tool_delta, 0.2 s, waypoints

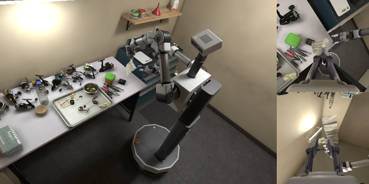R 226 987 1336, -89 -25 -38, 34 17 -92, 33. L 110 833 1259, 17 87 47, 96 -25 11, 1. Camera 1940, 15 70 70, 98 -21 0

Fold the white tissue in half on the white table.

R515504519503490492500 L500500500500500500499
